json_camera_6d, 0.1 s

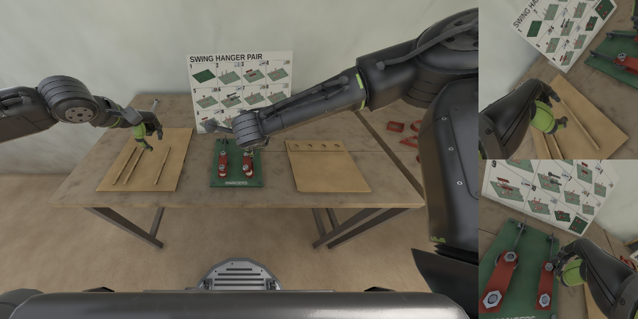R 40 -24 555, 2 61 79, 29 -76 58, 1, tips 11 42 122, 24 60 126, 6 55 124, -10 40 66, -21 39 59. L -267 -56 503, 0 64 76, -26 74 -62, 22, tips 15 -21 124, 15 -72 125, 7 -44 74, -10 -40 66, -21 -39 59. Base. Head 0 50. Camera 463, 0 -64 -77
{"right": {"position": [0.040, -0.024, 0.555], "rotation": [-0.956, -0.221, 0.193, 0.293, -0.759, 0.581], "gripper": 0.001, "thumb": [0.011, 0.042, 0.122], "index": [0.024, 0.060, 0.126], "middle": [0.006, 0.055, 0.124], "ring": [-0.010, 0.040, 0.066], "little": [-0.021, 0.039, 0.059]}, "left": {"position": [-0.267, -0.056, 0.503], "rotation": [0.966, 0.198, -0.164, -0.257, 0.739, -0.623], "gripper": 0.022, "thumb": [0.015, -0.021, 0.124], "index": [0.015, -0.072, 0.125], "middle": [0.007, -0.044, 0.074], "ring": [-0.010, -0.040, 0.066], "little": [-0.021, -0.039, 0.059]}, "base": [0.000, 0.000, 0.000], "head": [-0.001, 0.871]}

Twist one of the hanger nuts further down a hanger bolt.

{"right": {"position": [0.037, -0.022, 0.557], "rotation": [-0.751, -0.498, 0.433, 0.660, -0.596, 0.457], "gripper": 0.000, "thumb": [0.024, 0.043, 0.122], "index": [0.023, 0.056, 0.124], "middle": [0.006, 0.058, 0.125], "ring": [-0.010, 0.040, 0.066], "little": [-0.021, 0.039, 0.060]}, "left": {"position": [-0.266, -0.056, 0.504], "rotation": [0.966, 0.197, -0.165, -0.257, 0.738, -0.624], "gripper": 0.021, "thumb": [0.015, -0.021, 0.124], "index": [0.015, -0.072, 0.125], "middle": [0.007, -0.044, 0.074], "ring": [-0.010, -0.040, 0.066], "little": [-0.021, -0.039, 0.059]}, "base": [0.000, 0.000, 0.001], "head": [-0.001, 0.871]}
